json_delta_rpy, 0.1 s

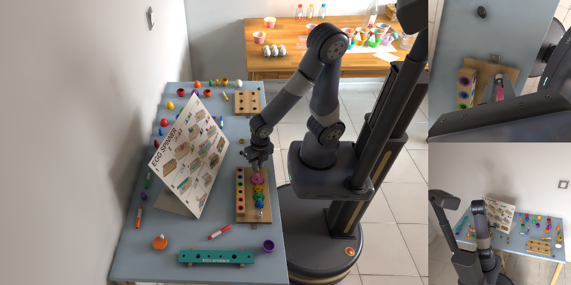R 321 86 47, 1 -1 -100, -86 -51 0, 16. Base. Camera 407 874 957, 8 -71 -70, -100 -6 -5

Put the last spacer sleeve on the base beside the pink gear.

{"arm": {"position": {"x": -0.1, "y": -0.4, "z": -2.4}, "grip": 0.00}}
